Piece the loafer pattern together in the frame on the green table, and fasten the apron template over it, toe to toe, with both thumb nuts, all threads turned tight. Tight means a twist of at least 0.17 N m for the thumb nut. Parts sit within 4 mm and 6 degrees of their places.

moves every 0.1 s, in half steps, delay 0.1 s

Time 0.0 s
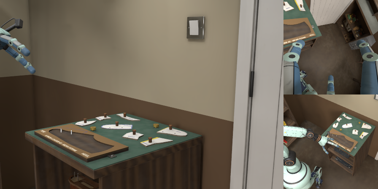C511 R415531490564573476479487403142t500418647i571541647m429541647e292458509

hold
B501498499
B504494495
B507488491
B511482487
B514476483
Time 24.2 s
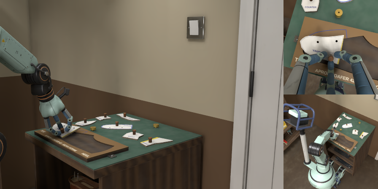C511 R429597562523590538545524414022t500481647i516510646m484510646e380497471

hold
Rt500505500i496498500m504497500
Rt500505500i496497500m504497500
Rt500505500i496497500m504497500
Rt500502499i498499499m502499499
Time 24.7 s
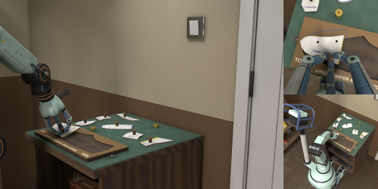C511 R429597562524590538545524414012t500487647i512507647m488507647e380497471

Rt500505497i494497496m506497496
Ri493496495m507496495
R500498500497500500500t500505497m506496496
R500488500490498505500i494496497
R499480501483496509500
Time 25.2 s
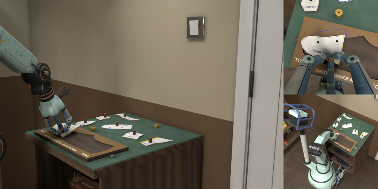C511 R429597562523590536545523414010t500487646i511507646m489507646e380497471

R497478500478494512500i495497498
R494480497478494512500
R494490497479496511500
R494498497482496508500
hold
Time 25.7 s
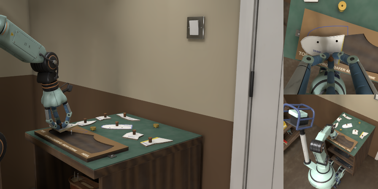C511 R427593561512597519547511413010t500487646i511507646m489507646e384496477

R500500500
hold
hold
R501506501500502506500
R501508501499502510500
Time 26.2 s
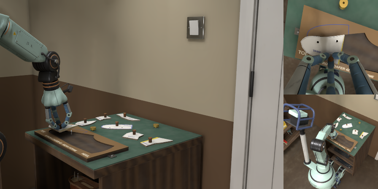C511 R427593561510598517547510413010t500487646i511507646m489507646e385496480

R501510501499502510500
R501508501500502508500
R501504501500500506500
hold
hold
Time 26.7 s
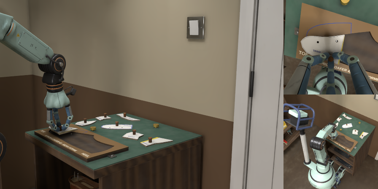C511 R427595561503599516546513412010t500487646i511507646m489507646e385495483

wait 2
R499500499
R499502499
R500506500
R501508501i494497497m505496498
R500508500
hold
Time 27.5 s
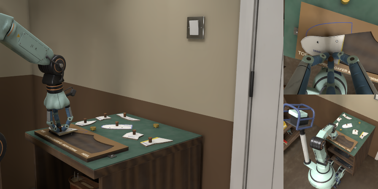C511 R427596561504599516546513412010t500487646i511507646m489507646e385495484

R500502500
hold
hold
R500504500496500502500
R500508500493500502500
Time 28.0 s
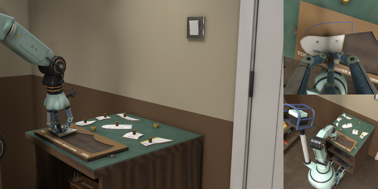C511 R427597561503599516546513412010t500487646i511507646m489506646e386495485

R501512501494498500500
R500514500
hold
R500502500
hold
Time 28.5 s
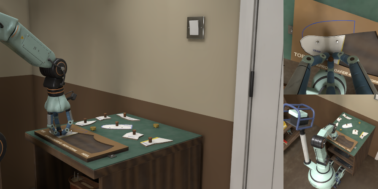C511 R427600561503599512547510412010t500487646i511507646m489506646e387495487

hold
Rt500502499i497498499m503498499
Rt500501500i499500500m501500500
Rt500498500i502501500m498501500
Rt500496500i504502500m496502500
Rt500496500m496502500
Rt500497500i502501500
hold
Rm497502501
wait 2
R500480500m497502501
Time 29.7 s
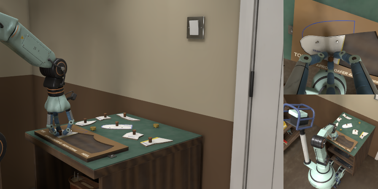C511 R427600561503599513547510412019t500482646i515509646m485508646e388495487

R504460498500502500500
R521442495501506499500i501500500
R544436491501510496500t500499500m501500500
R570456486501514493500i501501500m501500500
R591484483501516493500
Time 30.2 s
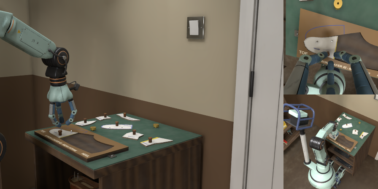C511 R432588560505599513543510410021t500482646i515509646m483510647e384495484

R604500482501516493500
R605504480502516491500
R605504480504518490500
R608506480504518490500
R608506480504516493500
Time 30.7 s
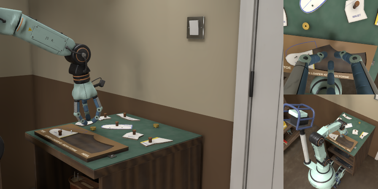C511 R459586555513598515529510405022t500481646i516510646m484510647e386495496

R605506480504516493500
R605506480504518490500
R604506482504516490500
R605506480505516491500
R601508482505516491500
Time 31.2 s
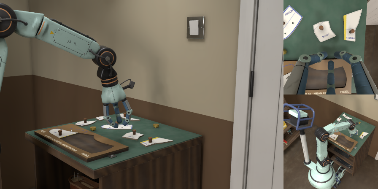C511 R489587549521596516515513402022t500481646i516510646m484510647e399498506

R591514486505514491500
R576520491504512493500
R547526497503508494500
R526526502501506496500
R509516502
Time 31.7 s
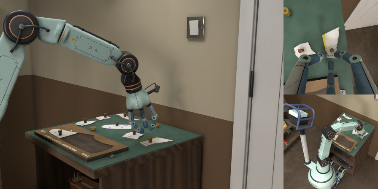C511 R510591546528594517504516401022t500481646i516510646m484510647e414503511

R501506501501500499500
hold
hold
R507516504
R513530507
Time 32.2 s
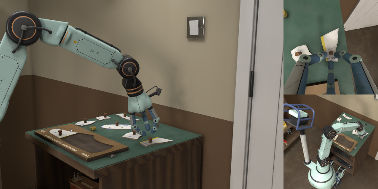C511 R511593546529594517503517402022t500481646i516510646m484510647e415503511

R512534505
R504530501
R500518500
hold
hold
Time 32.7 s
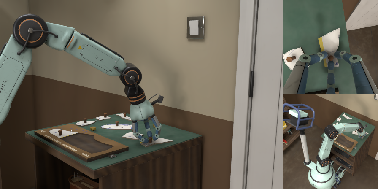C511 R513601547529594517503517402022t500481646i516510646m484510647e419505513

hold
Rt500505500i497498500m505497500
hold
Rt500505500i497498500m505497499
Rt500505500i496498500m505497499
Rt500505500i496498500m503498500
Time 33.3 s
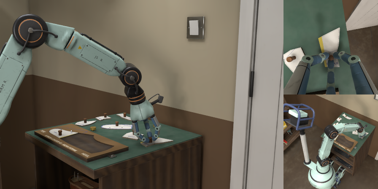C511 R513601547530594517503517402012t500487647i513508647m488507647e419505513

Rt500501499i499499499m502498499
Rt500504497i495497497m506496496
Ri496497497
R497492500t500504498m505497497
R494476500
R483458501m504497498
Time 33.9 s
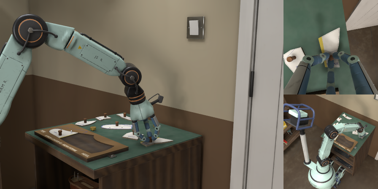C511 R513600547530594517503517402011t500487646i512507646m489507646e419505513

R465440503
R441444505500498500500
R420464505500496500500
R405482505499494501500
R401494507t500504498i495497497m505497497
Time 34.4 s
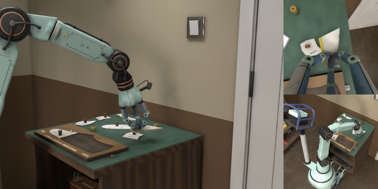C511 R498587548530594518506517402011t500487646i512507646m489507646e400498507

R403498508500496503500t500505498i494497497m506496497
R404498507501496501500
R403498505500496500500
R401498507499494501500
R401498507500494503500
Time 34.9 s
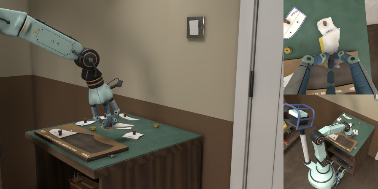C511 R474586550530594519509517402010t500487646i512507646m489507646e385495498

R401498507500496503500
R403500508500496503500
R406504508500496503500
R418516506500496503500
R444532505501496501500
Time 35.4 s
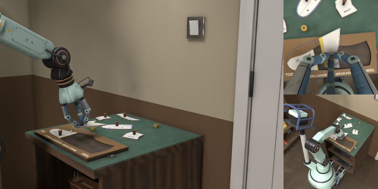C511 R447586552528594520513517402010t500487646i512507646m489507646e375496479

R469538504
R487534502t500503498i496498498m504498498
R497524500
hold
hold
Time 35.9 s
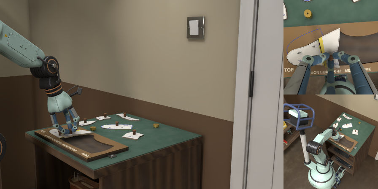C511 R439595553527594521515517403011t500487646i512507646m489507646e377496476

hold
R499506501501500499500
R496512502501498496500
R497514500501498496500
R500512500501500499500
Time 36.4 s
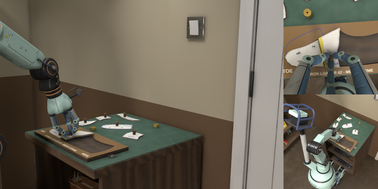C511 R438596553528593521516518403011t500487646i512507646m489507646e378496475

R499510501
R493508505
hold
hold
hold
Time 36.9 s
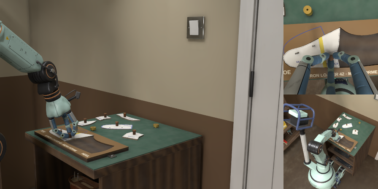C511 R438598554529593522516518403011t500487646i512507646m489507646e379496476

Rt500502499i498499499m502499499
Rt500501500i499500500m501500500
Rt500498500i502501500m498501500
Rt500496500i504502500m496502500
hold
Rt500497500i501501500m497502500
Rt500498500m498501500
Ri500500501
hold
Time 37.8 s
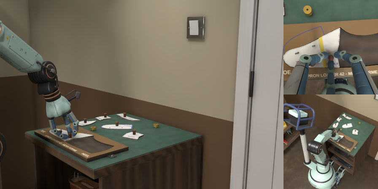C511 R438599554529593522516518403021t500482646i516510647m485509646e379496476

hold
R500480500
R502460504
R511446521
R523442543500498500500t500499500
R537460569500496500500
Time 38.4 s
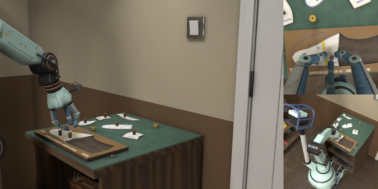C511 R439589557529593522516518403021t500482646i516510647m484509646e378497474

R546482586500496500500
R551498593500496500500
R551502593501496499500
R549504594501496499500
R551504596501496499500
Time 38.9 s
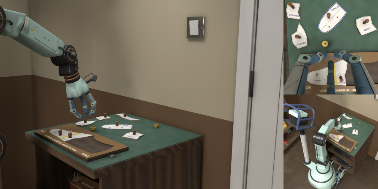C511 R453586583528593523520517404022t500481646i516510647m484509646e394496498

R551504596501496499500
R549504591503496500500
R551504593503496500500
R551502593501496499500
R549502594501496499500
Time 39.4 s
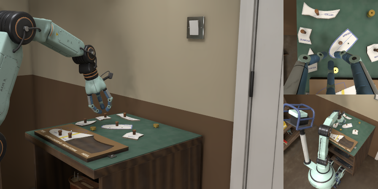C511 R466587606527594523523517404022t500481646i516510647m484509646e405502517

R549504591501496499500
R551506593503496497500
R549506591503496497500
R544512579503496500500
R537518564
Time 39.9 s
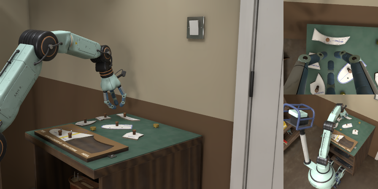C511 R479589631526593524527517405022t500481646i516510647m484509646e417516539

R526522540501498499500
R514522521
R506514508
hold
hold
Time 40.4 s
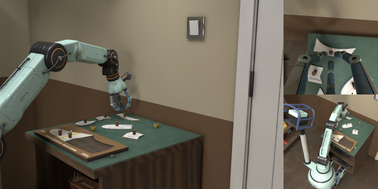C511 R484594639526593525528518406022t500481646i516510647m484509646e422526549

hold
R506508503
R509518505
R509526508
R509530508
